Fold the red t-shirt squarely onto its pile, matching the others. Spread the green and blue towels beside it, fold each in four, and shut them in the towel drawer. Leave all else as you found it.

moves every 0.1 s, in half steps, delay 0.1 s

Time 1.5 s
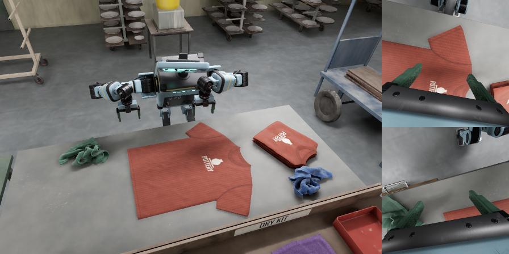C541 R408768573499600501597500525110e351744613 L524751568500600500597500525110e585714613

hold
R500496500 L500496500
R500488500e501494499 L500488500e499506493
R500478500e501486499 L499478501e499506490
R500470500e501478499 L499468501e497498491
R501460501e502474496 L501460501e496490493
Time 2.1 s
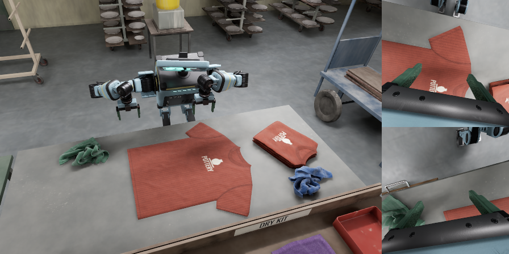C541 R408763573500600500597500525110e351741613 L524746568499600500597500525110e584715612

R501452501e503470494 L500452500499500499500e492482494
R500458500500500500500e503468497 L500456500e493478496
R499460499e501468499 L500460500e494476497
R500456500e501464499 L500458500e494470500
R500456500e501462499 L500456500e494468500
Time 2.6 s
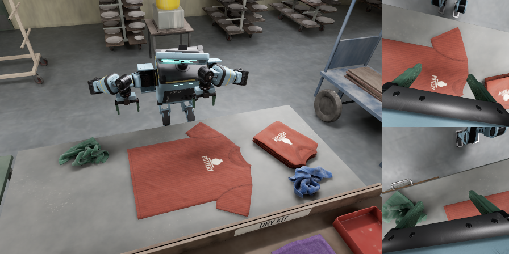C541 R408749573500600500597500525110e352731611 L524732568500600500597500525110e582708611

R500454500e503460500 L500454500e493468501
R500462500e501464501 L500460500e494472500
R500462500499500499500e500462503 L500462500e496472501
R500458500e500458503 L500458500e494468503
R500462500e501462501 L500462500e496470501
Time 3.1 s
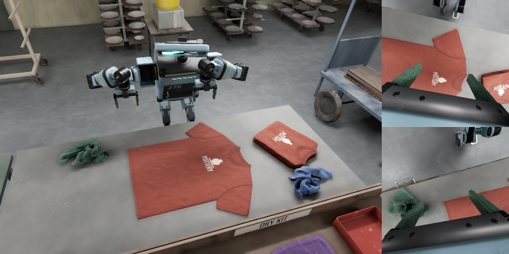C541 R408739573500600500597500525110e353721612 L525722568500600500597500525110e580699611

R500462500e501460501 L500462500e496468501
R500456500e501454501 L500454500e494464503
R500454500499500501500e501454501 L500454500e493462504
R500454500e501454501 L499454501497500500500e493462504
R500454500e503456503 L500454500e494460505
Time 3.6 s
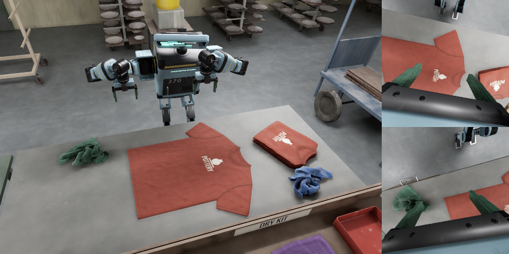C541 R408727573500600499597501525110e353709612 L524710568500600499597500525110e578689612

R500456500e501456504 L500456500500500500500e491458508
R500462500e500460506 L500462500e493460507
R500464500e501464504 L500466500e491466508
R500464500e501464504 L500464500e490462510
R500468500e501460507 L500468500e493462513
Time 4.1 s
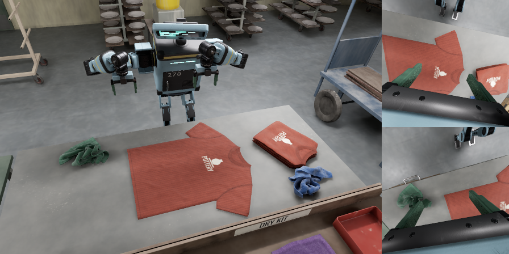C541 R408716573500600499597501525110e354698613 L524699568500600499597500525110e576679614

R500476500e501462510 L501478499e493468513
R501488499503500500500e501474507 L500490497503500500500e493480510
R501500499 L500500497e496494504
hold
hold
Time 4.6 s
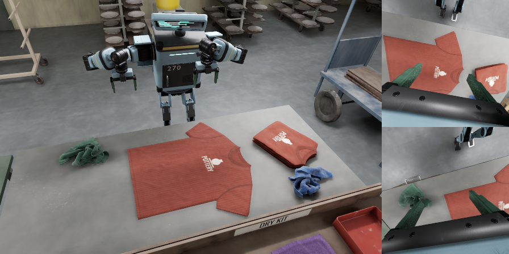C541 R409714573499600501597500525110e354692615 L525697568500600501597500524110e575675616

L500492500
hold
hold
R503500494500498500500 L504502499500502500500
R506504489500492500495 L513506499500506500495e514496506
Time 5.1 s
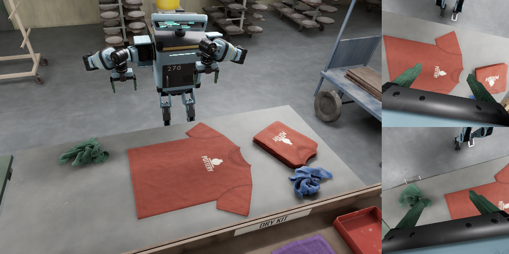C541 R409713572500600501597500526110e354692614 L525697568500600500597500524110e575675616

R513510479500484500500 L526514498500516500500e525492512
R518514469500478500496 L537522495500522500496e532494517
R524518461500472500500 L547528492500528500500e538490522
R525526457499468501495 L554536490500532500495e542492524
R527526453499466501500 L556538489500534500500e540492525
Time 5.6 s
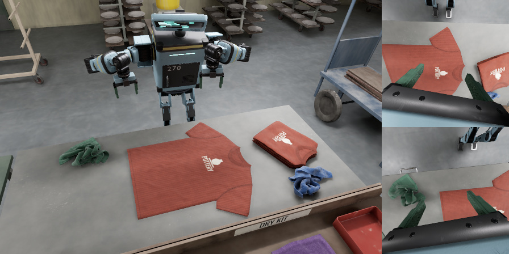C541 R414718563499600501588500547096e359693607 L536704566500600500600500502096e584673621

R527524453499466499496 L554536490500534500496e536502521
R527524453499466499500 L555534492500534500500e533512518
R525526454499466501495 L555538492500534500495
R527524453499466501500 L557536490500534500500
R528528454500468500496 L556540489500534500496
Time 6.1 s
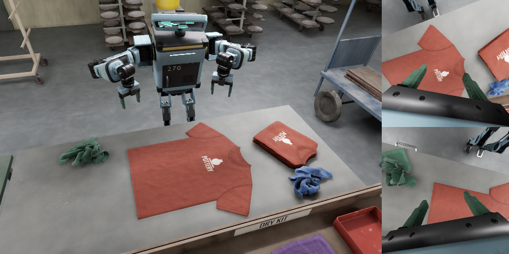C541 R421725550499600501569500573087e368696598 L551715563500600501595500470087e593677626

R527524453499468499500 L554536490500534500500
R525524454497466500495 L555534492500534500495
R527524456499466501500 L555536492500534500500
R528524454500466500495 L554536490500534500495
R527526453500466500500 L557538490500534500500
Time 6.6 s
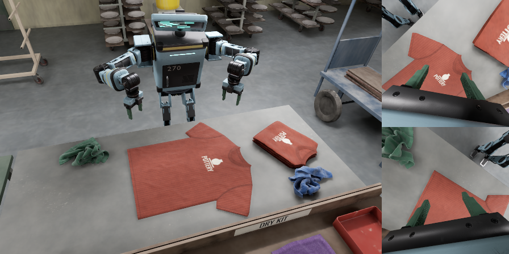C541 R429732537500600501542500591073e378698591 L566725561499600501581501441073e599684629

R527526453499466501496 L556538489500534500496
R527524453497466500500 L557538490499534499500e515512510
R527524453499466499495 L554536490499534499495
R525524454500466500500 L555536492500534500500
R527524453499466501496 L557538490500534500496
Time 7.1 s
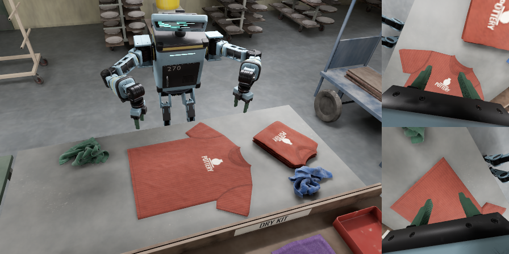C541 R437740523500600501508499600060e390700584 L583736558499600501555501416060e603689631

R527526453499466501500 L557538490500534500500
R527526453499466501496 L554536490500534500496
R524522458499470501500 L550534492499532499500
R521518464499474499500 L543530493499528499500
R515514475499480499500 L531520495500518500500
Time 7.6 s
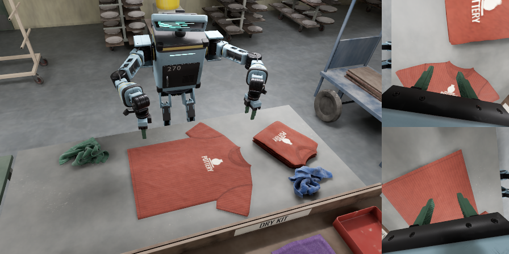C541 R443746512500600501480500598056e406701579 L596746555500600500529500404056e604694632

R508508485499488501500 L519510496500510500500
R503502492499494501500 L509504497500506500500
hold
R500500500
hold
hold
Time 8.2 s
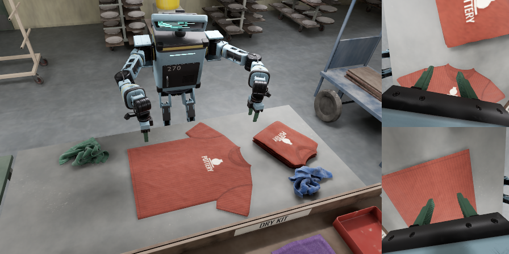C541 R444747510500600500475500597056e409701578 L598747555499600500525501403056e604694632

B505498500
L500500500 B515494501
B527489502
B538484503
B546480504
